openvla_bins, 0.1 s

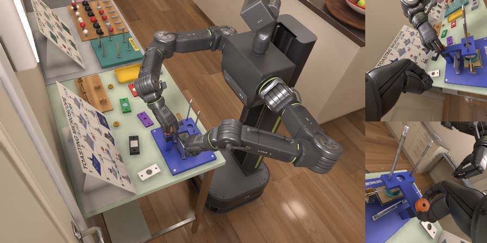R -54 31 1150, -6 65 76, 75 53 -39, 30, tips 13 17 105, 20 61 105, 5 60 105, -8 33 56, -18 33 49. L 40 108 1019, -7 64 76, 92 34 -20, 0, tips 12 -35 104, 20 -42 105, 5 -42 105, -8 -35 51, -18 -34 46. Base. Camera 1046, 6 -64 -76

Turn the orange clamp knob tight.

128 128 128 128 133 134 47 128 125 127 128 132 128 128 130 128 128 128 128 128 128 128 128 128 128 128 128 128 0 128 128 128 128 128 128 128 128 128 128 128 128 128 128 128 128 128 128
